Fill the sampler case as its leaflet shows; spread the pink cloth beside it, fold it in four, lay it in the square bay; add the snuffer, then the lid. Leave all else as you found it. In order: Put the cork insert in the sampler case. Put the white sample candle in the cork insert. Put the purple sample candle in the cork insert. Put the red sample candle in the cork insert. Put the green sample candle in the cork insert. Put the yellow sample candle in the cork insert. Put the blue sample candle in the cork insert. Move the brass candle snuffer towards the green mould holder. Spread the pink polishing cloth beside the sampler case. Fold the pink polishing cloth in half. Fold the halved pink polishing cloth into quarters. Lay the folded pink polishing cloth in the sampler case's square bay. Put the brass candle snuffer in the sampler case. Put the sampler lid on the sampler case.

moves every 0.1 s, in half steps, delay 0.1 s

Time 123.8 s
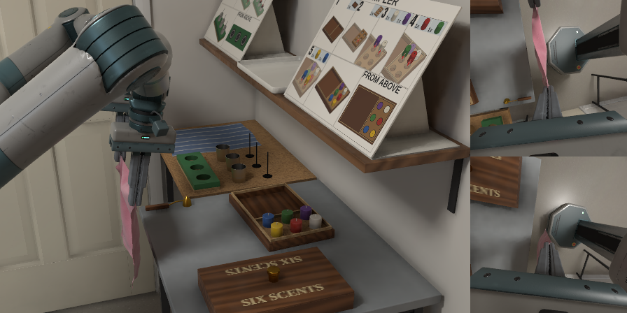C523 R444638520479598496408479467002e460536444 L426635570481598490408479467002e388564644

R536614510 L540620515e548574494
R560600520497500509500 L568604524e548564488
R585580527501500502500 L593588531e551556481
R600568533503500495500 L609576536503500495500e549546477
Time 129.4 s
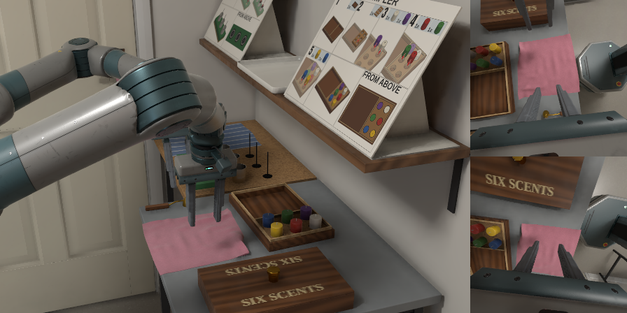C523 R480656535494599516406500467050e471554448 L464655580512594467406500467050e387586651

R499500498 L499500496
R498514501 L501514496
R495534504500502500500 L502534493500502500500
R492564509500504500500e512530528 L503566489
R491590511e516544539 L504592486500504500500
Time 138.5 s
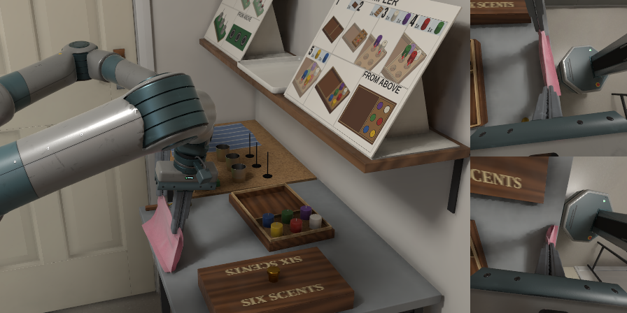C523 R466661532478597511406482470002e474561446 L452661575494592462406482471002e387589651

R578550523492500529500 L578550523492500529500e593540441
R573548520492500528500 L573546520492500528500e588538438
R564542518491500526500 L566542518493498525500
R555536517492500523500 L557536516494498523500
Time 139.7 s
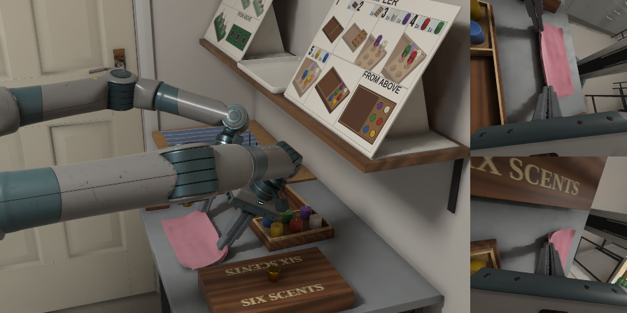C523 R489677539447585501418449474002e477595471 L475676582466581453418450474002e416603630

hold
hold
L499498498
L500498500
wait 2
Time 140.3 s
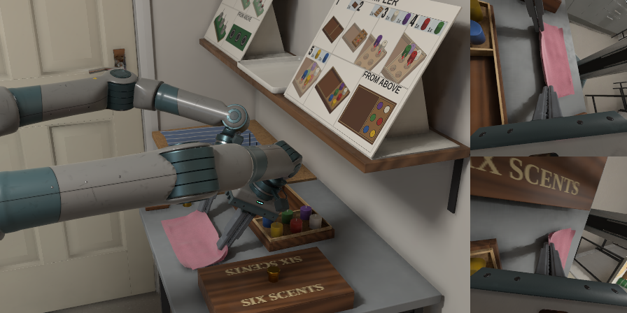C523 R489677539447585501418450474002e477595471 L476676583466581453417450474002e416603630

hold
hold
R499498498500500500520 L497498497500500500520
hold
hold
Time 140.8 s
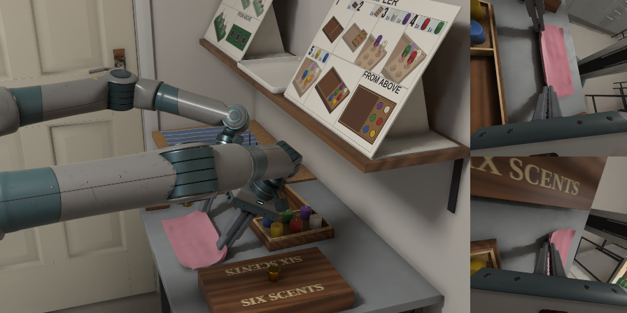C523 R489677539447585501418450474020e477595471 L476676583466581453417450474008e416604630

hold
R497498497
hold
hold
hold
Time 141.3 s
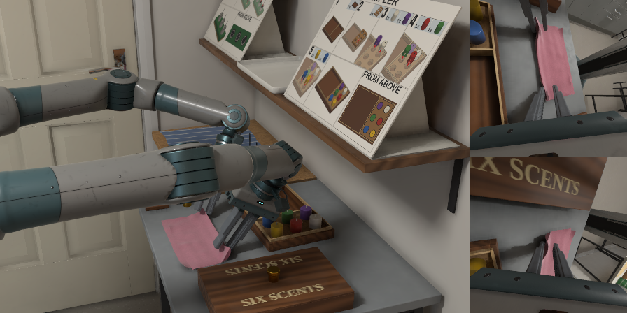C523 R489677539447585501418449474022e477595472 L476676583466581453418450474022e416604630

hold
R504488499503500489500 L503488503505500488500
R512476498508498477500 L507476510508498477500
R520458498515494460500 L513458517515494458500e445448554
R521446502521484450500 L512448513520484448500
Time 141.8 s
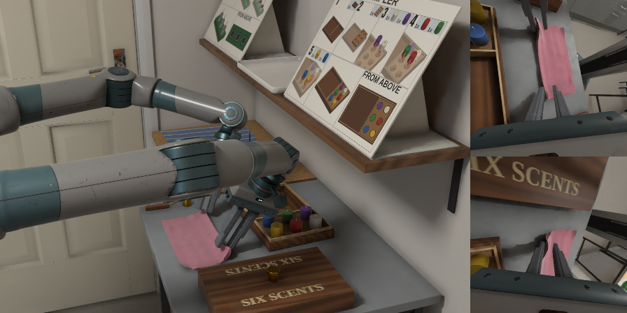C523 R491675540453588503415456472022e477593470 L476675584471584455414456473022e414602632

R510450514524464455500e497422461 L503454491521464452500
R493464525522442470500e493458498 L488466466518442463500
R481480533518428484500e493492527 L477480444512428476500
R475490535514420492500e494512542 L472488435507420483500
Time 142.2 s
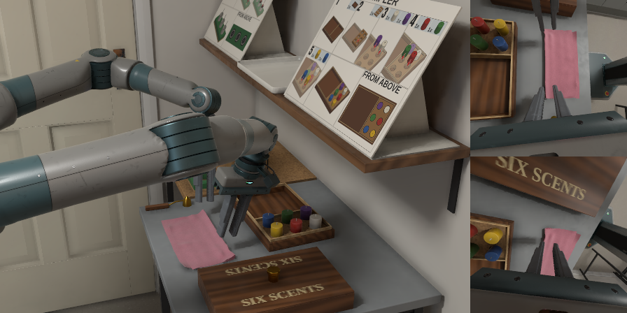C523 R493668541473596507413478455022e477579462 L477669583498593462413480455022e401592643

R474492533513422496500e494518543 L470490434504422486500e473444508
R474494531511426497500 L468490436503424489500
R473494529511430497500 L468492441503428489500
R475494528510432497500 L468494443503430489500e517488487
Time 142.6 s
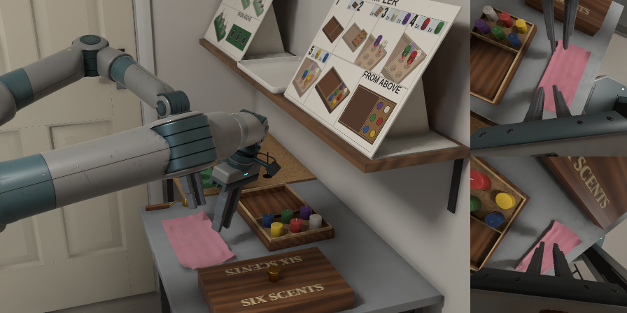C523 R488667548474596502443487419022e476581468 L473667573524593473442491419022e395583646

R475494528510432497500 L469494445503430489500e530522483
R476496530511428497500 L468492443505426488500e549552475
R472496533511422497500 L466492443505420488500e568548457
R473494535511420497500 L465490439507416488500
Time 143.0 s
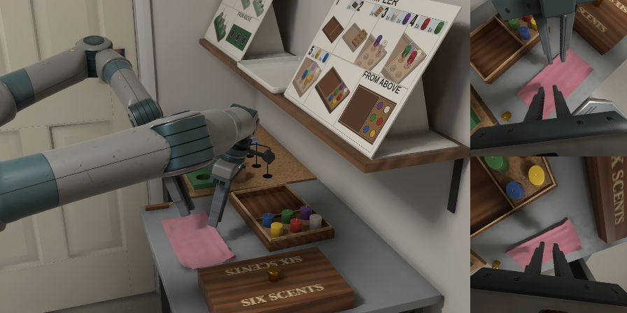C523 R484667553475597498479493403022e475582474 L467667564537592488477496403022e398583643

R474494533511422497500 L466490441506418486500
R477494528510434497500 L468492449505430488500
R483496520508448498500 L474494462503446491500
R489496514505466496500 L482496476502466493500
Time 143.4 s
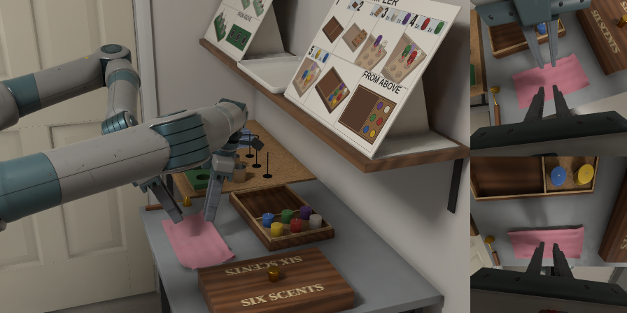C523 R481666558479597494520498402022e473584480 L462666556544589508519500402022e413587632

L490496486501482498500
hold
R496498499 L497498497
R498498499
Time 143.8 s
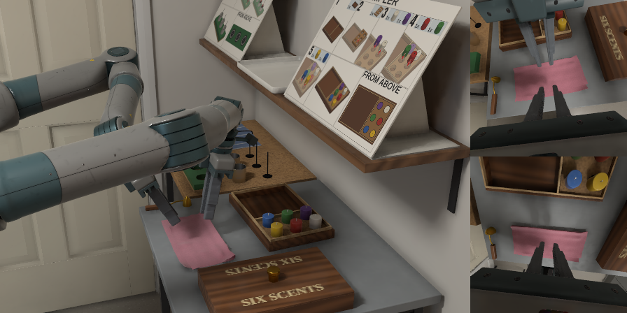C523 R480666559480598493530500405022e472584482 L461665554545588514530500405022e419587626

hold
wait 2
R499500498500500500522 L499500498502498499522
R499514498500498500500 L497516497
R502534499 L497534497
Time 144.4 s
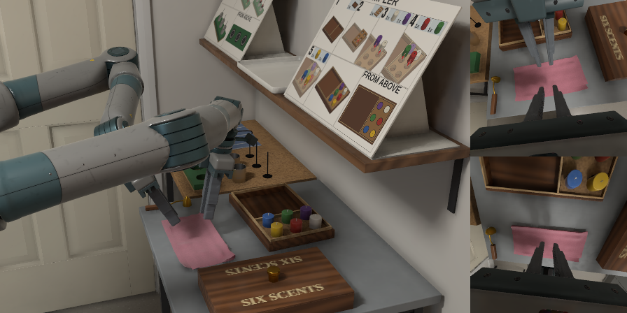C523 R480666560481598494530500405024e472584482 L461665554545588514530500405028e419587625

R505560503 L497560497500498500500e510544493
R507574504500498500500 L498574499
R505570503 L498572499
R502554499 L496556499500498500500
